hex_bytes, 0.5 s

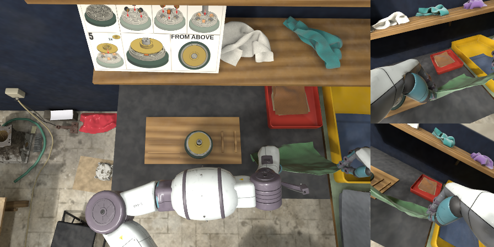R 577 954 91, -14 99 -9, 0 9 100, 0, tips 21 54 153, 33 64 155, 6 65 153. L 318 952 93, 35 93 -14, 1 -15 -99, 0, tips 20 -49 154, 31 -61 154, 5 -60 154. Base. Camera 1209, 0 97 26, 100 0 0

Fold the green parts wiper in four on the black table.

87465B5659F980084AFF18008008008008008008008008008C59CD596581808705FFF800800800800800800800800800800800800
